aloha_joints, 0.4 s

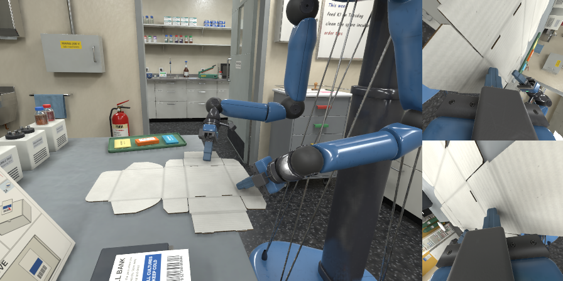R joints 11 -7 103 35 -89 11, 433 -152 798, 21 55 -81, -27 -76 -59, 0. L joints 0 -30 110 52 -51 18, 356 77 795, 53 -62 -58, 37 -45 81, 0. Torso joints 682. Base. Camera 563 738 1152, -15 -94 -30, -99 15 2
[-0.009, -0.520, 1.926, 0.901, -0.898, 0.308, 0.00, 0.188, -0.120, 1.795, 0.615, -1.554, 0.187, 0.00, 0.682, 0.000, 0.000, 0.000]

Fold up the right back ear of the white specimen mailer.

[-0.022, -0.528, 1.928, 0.893, -0.889, 0.326, 0.00, 0.185, -0.121, 1.787, 0.606, -1.559, 0.186, 0.00, 0.682, 0.000, 0.000, 0.000]
